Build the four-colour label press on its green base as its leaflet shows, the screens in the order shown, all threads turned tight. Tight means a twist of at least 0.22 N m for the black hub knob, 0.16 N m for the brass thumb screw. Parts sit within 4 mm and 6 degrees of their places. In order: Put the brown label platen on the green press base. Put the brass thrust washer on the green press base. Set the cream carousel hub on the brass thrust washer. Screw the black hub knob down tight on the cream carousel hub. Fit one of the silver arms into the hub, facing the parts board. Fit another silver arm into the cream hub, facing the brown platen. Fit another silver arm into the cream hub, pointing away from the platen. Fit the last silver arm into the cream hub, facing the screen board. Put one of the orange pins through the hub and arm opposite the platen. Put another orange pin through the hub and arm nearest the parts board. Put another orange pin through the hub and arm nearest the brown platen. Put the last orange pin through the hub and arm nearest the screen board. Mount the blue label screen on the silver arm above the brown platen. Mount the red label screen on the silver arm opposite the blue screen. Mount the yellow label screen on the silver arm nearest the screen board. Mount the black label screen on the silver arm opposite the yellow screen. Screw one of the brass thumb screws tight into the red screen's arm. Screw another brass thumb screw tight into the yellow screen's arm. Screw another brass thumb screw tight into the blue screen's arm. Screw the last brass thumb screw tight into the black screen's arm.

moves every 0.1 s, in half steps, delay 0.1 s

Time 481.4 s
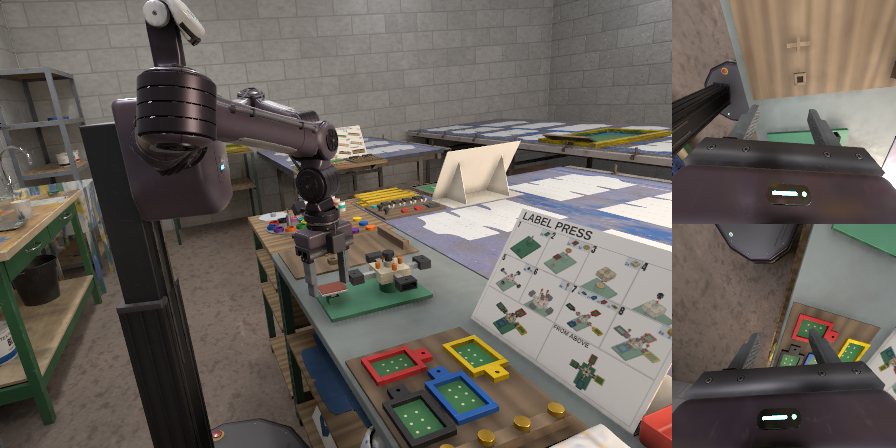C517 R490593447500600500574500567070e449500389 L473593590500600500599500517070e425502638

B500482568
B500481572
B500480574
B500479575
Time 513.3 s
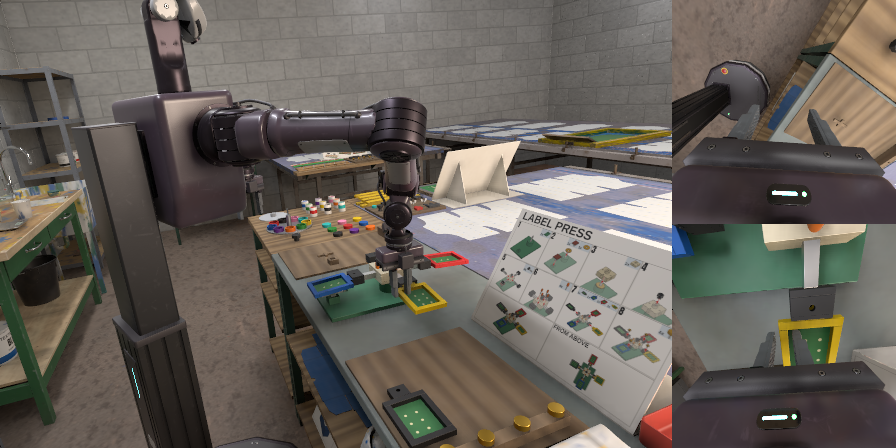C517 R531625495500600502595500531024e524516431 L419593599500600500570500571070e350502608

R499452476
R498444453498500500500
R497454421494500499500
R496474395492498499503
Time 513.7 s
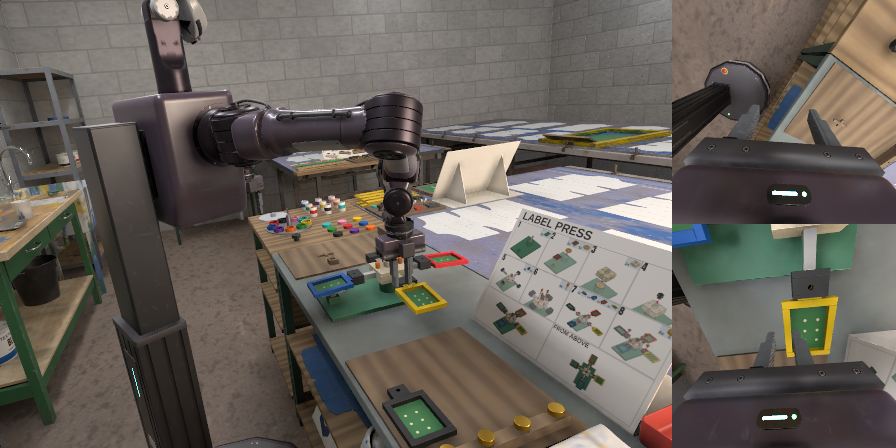C517 R531615488500600501595500531024e521514423 L419593599500600500570500571070e350502608

R498494383492498497500
R498506381492498497500
R497514385492500499500
R497520387490500497500
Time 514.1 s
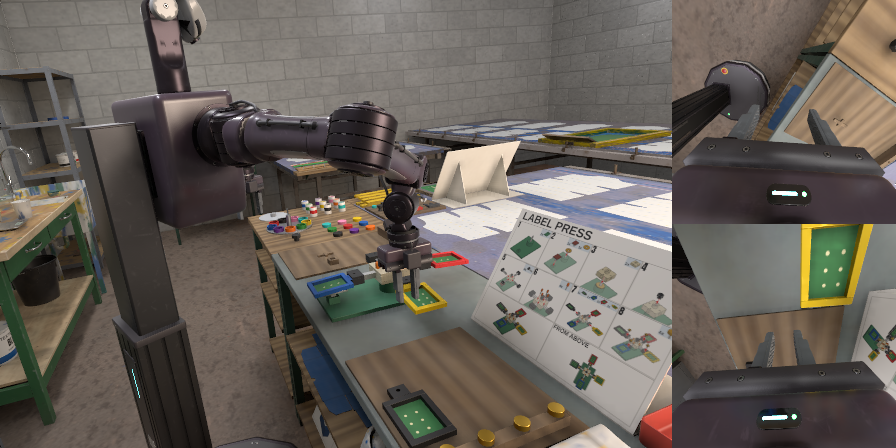C517 R531615459502600495595500532027e503517400 L419593599500600500570500571070e350502608

R497526385490498497500
R497530387492498497500
R497536389492500497500
R496540393492500497500
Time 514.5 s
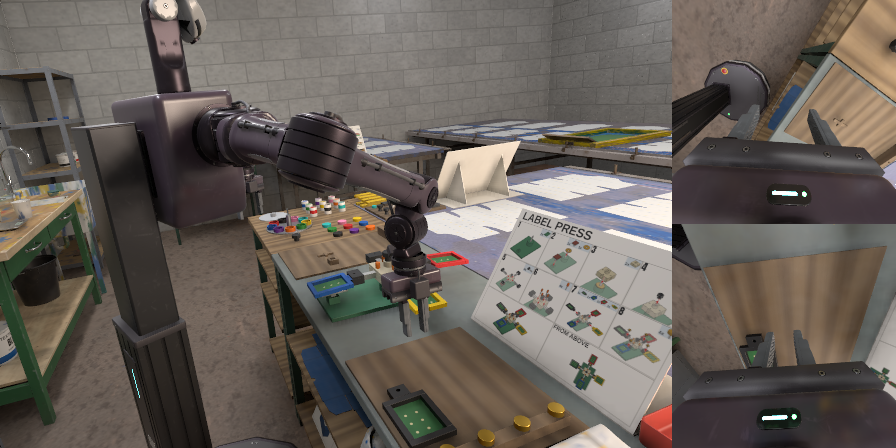C517 R530621437504599489595500533027e492518392 L419593599500600500570500571070e350502608

R497542403492498497500
R497540417494498497500e487480494
R498530441496500497500e504476501
R499518466e509480505
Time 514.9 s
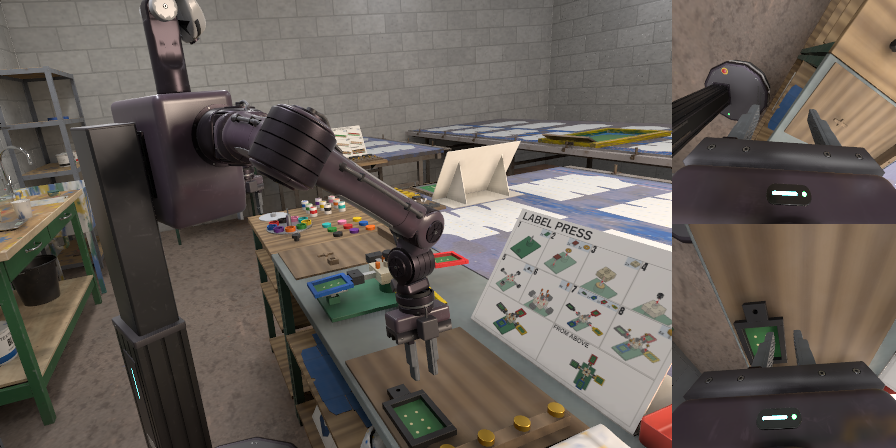C517 R530630417505599484594500533027e484515388 L419593599500600500570500571070e350502608

R500508486
hold
hold
hold
R496510499498500500500
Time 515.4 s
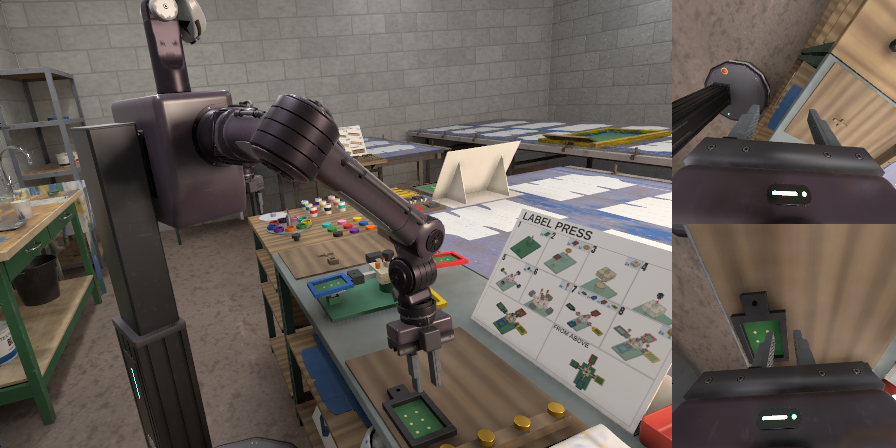C517 R530632414506599484594500533027e485512389 L419593599500600500570500571070e350502608

R496522499
R498526500e528498516
R498526500e528496516
R498522502e522502513
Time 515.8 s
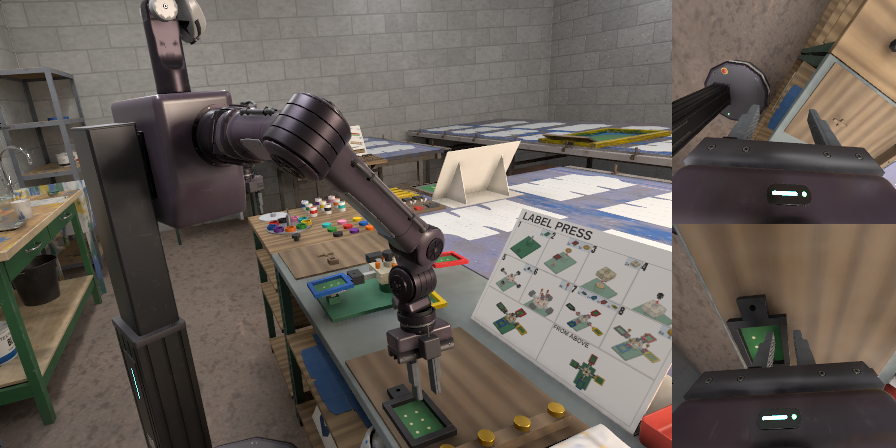C517 R530637414506598483594500533027e489512390 L419593599500600500570500571070e350502608

R498514502e517502510
R496506499
hold
hold
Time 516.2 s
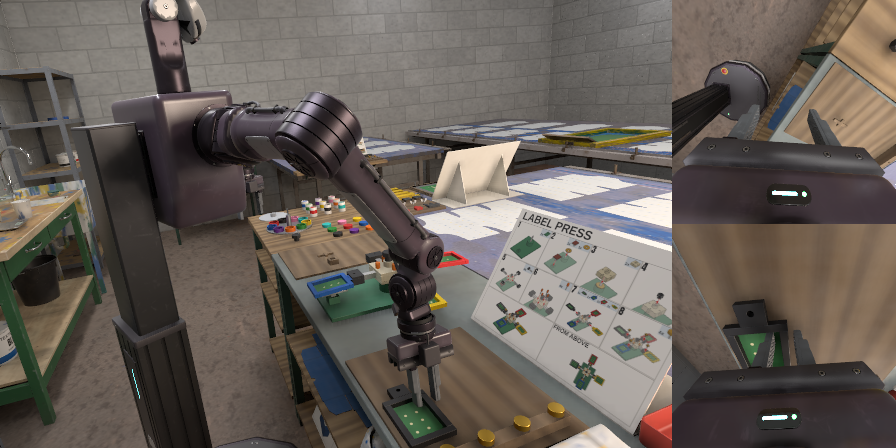C517 R530640414506598483594500533027e493513393 L419593599500600500570500571070e350502608

R498498500500500500473
hold
hold
hold
hold
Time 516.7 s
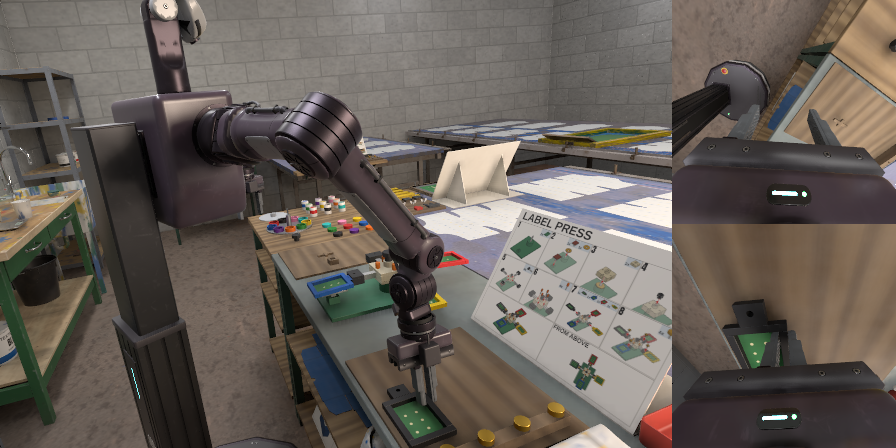C517 R530640414506598483594500533011e493513393 L419593599500600500570500571070e350502608

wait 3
R498484500
R497464504500502500500
R493442521500512500500
R490426541500524500500
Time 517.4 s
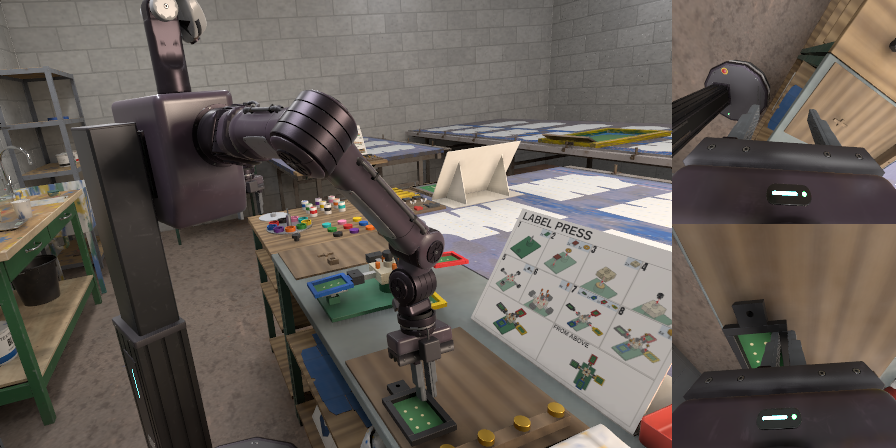C517 R530636415505598483595500533011e490512391 L419593599500600500570500571070e350502608

R485424569500540500500
R482432592500552500500
R480444604500558500500
R479452610500562502500
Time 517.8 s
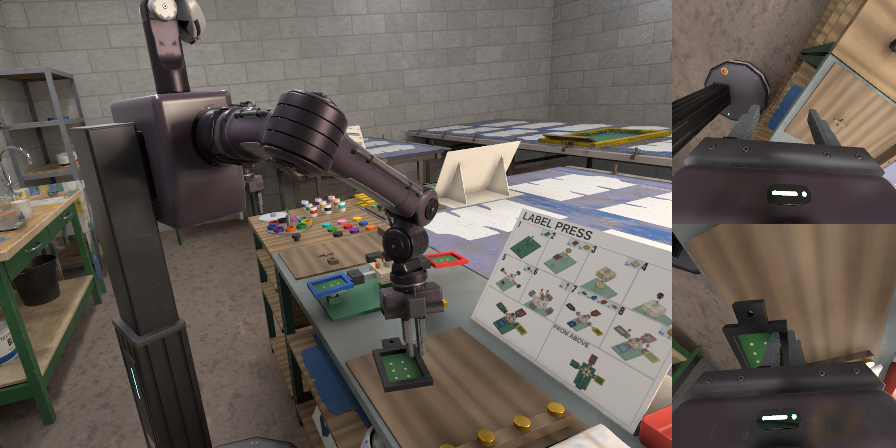C517 R527621429501599483600499505011e490512391 L419593599500600500570500571070e350502608

R479458612500564502500
R479464614500564500500
R476468616500566500500
R476472618502568500500e569504574 Le500500500
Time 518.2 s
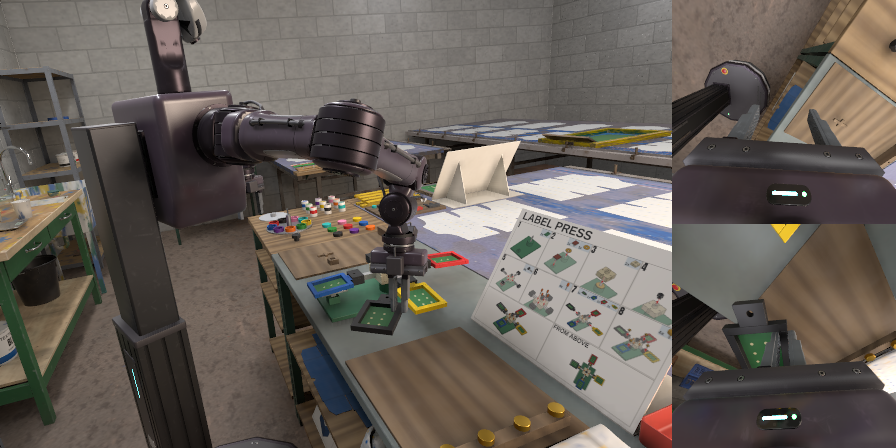C517 R523611454493599485591500458011e504516401 L419593599500600500570500571070e350502608

R478474616502566500500e564494577
R480474620500568500500e559488587
R476482620500568500500e554476594 Le506498501
R478484620502568500500e544460593
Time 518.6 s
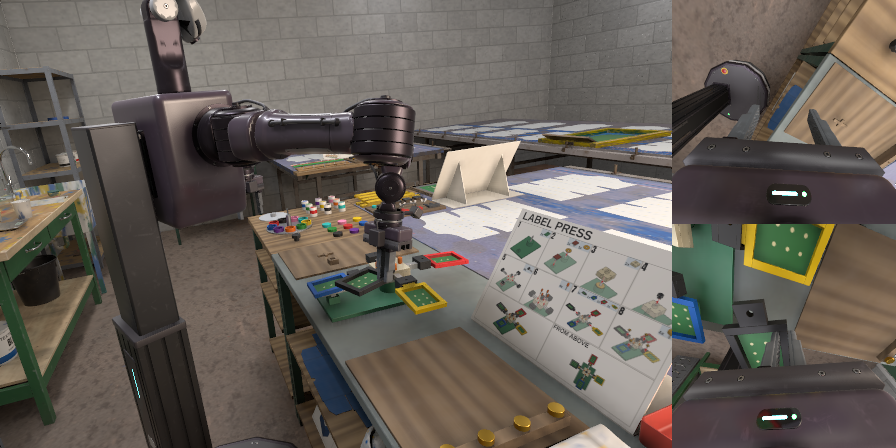C517 R519606480486599490559500419011e518515418 L419593599500600500570500571070e350502608

R482484619502568500500e534472595
R480486616500568500500e528486591
R480490618500568500500
R482492621502568498500
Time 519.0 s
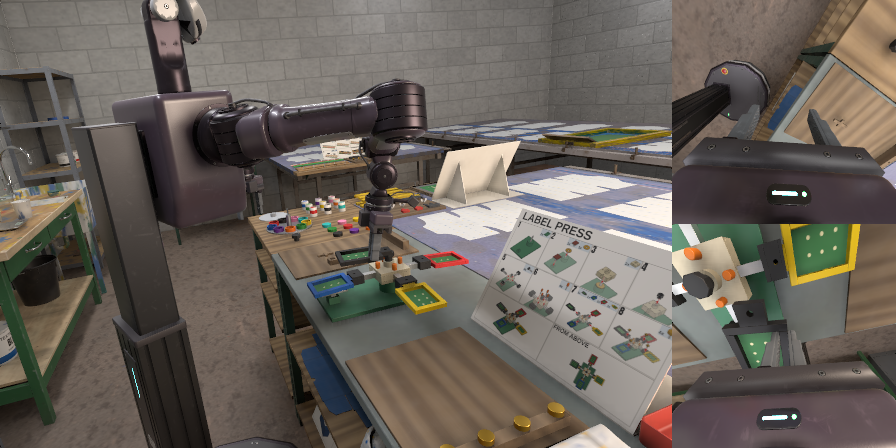C517 R514602510483599499504500400011e527509444 L419593599500600500570500571070e350502608

R480498618502568498500
R482500619502568500500
R482504619500568500500
R482508619500568498500
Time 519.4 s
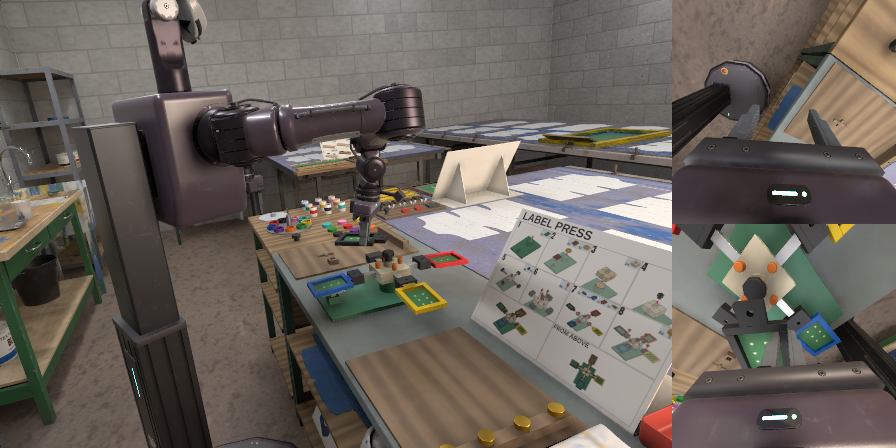C517 R511602534485599506460500408011e528512459 L419593599500600500570500571070e350502608

R482514617500568498500e480518604
R485522613502566500500
R485534609502564498500
R487550597500558498500
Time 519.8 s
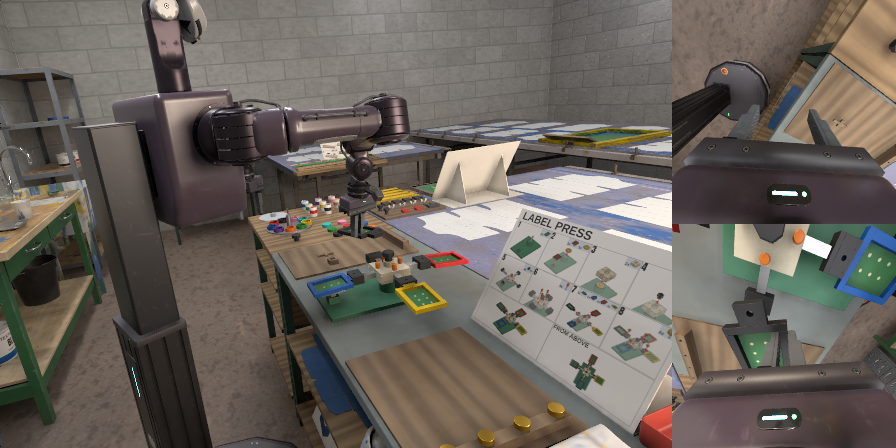C517 R506607564491599513416499445011e522519487 L419593599500600500570500571070e350502608

R493566570502542498500
R497576538502524498500
R501562510502510500500
R504540497
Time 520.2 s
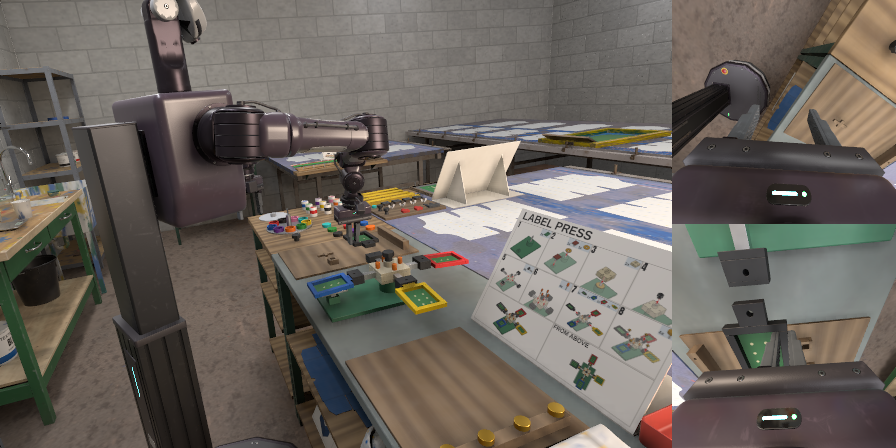C517 R504620578495599514405500469011e515527497 L419593600500600500570500571070e350502608

R505518493500500498500
hold
hold
hold
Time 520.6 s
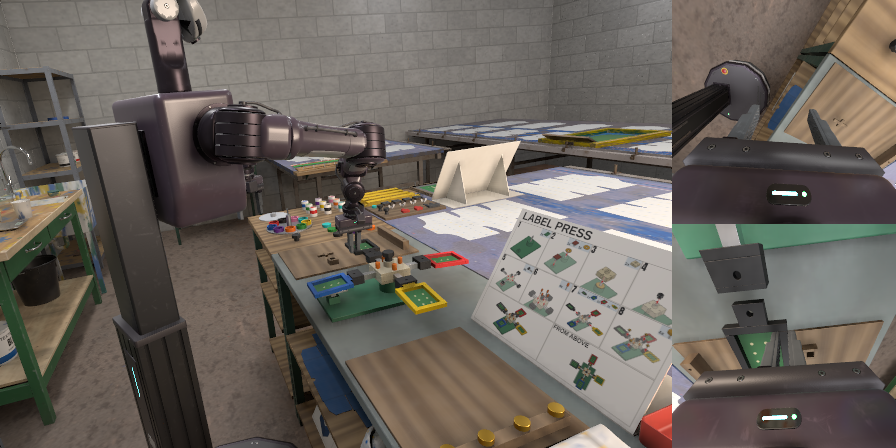C517 R505625578496599515404500470011e514530498 L419593599500600500570500571070e350502608

hold
hold
R501500494
R501500494
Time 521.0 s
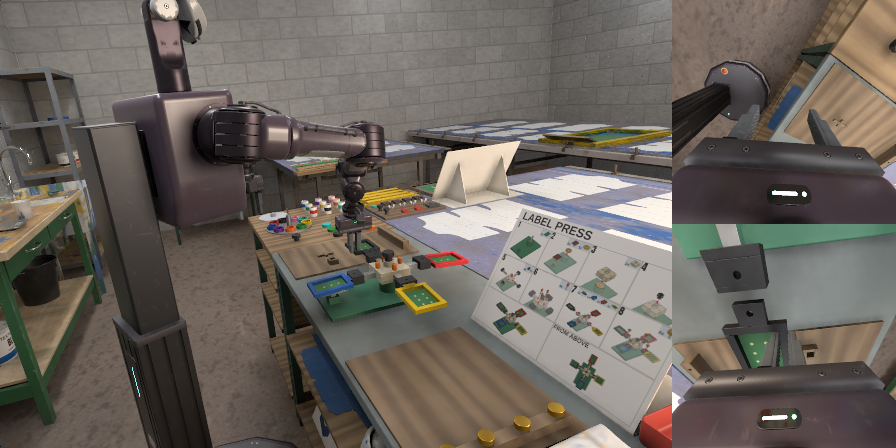C517 R505625577496599515405500470011e514530498 L419593599500600500570500571070e350502608

R501498494
hold
hold
R499498494
